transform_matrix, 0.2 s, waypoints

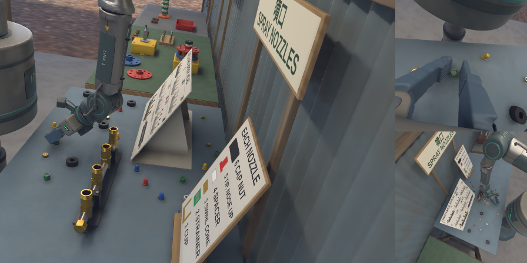R 240 -102 849, -57 44 -69, 55 83 7, 20. Base. Camera 349 -1113 1460, 29 83 -48, 96 -24 16
matrix: -0.605 0.555 -0.571 0.240 0.348 0.829 0.437 -0.102 0.716 0.066 -0.695 0.849; gripper: 0.020
base: 0.000 0.000 0.000

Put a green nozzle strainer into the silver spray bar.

matrix: -0.606 0.555 -0.569 0.240 0.349 0.829 0.436 -0.102 0.714 0.066 -0.697 0.844
